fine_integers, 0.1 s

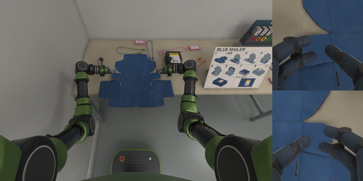R 712 -186 872, 52 34 -78, 19 -94 -29, 15, tips 0 -19 146, 12 18 146, -12 8 143. L 707 188 880, 57 -32 -76, -19 -95 26, 16, tips 0 19 146, 12 -18 147, -12 -9 143. Base. Head 0 58. Camera 103 0 1576, 53 0 -85, 0 -100 0
71179,-18620,87233,-26796,-1470,-8185,1462,0,-1872,14552,1152,1753,14647,-1151,847,14340,70665,18840,88041,26785,-1466,8940,1558,0,1938,14581,1151,-1802,14660,-1152,-857,14311,0,0,0,-2,10126

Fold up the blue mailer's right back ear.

71772,-20075,84567,-27625,-749,-4137,2561,0,-2309,14552,1151,2194,14648,-1152,2095,14659,70030,18103,88654,27383,-680,8151,2797,0,2399,14582,1152,-2214,14660,-1152,-2212,14634,-8,7,1,-4,10126
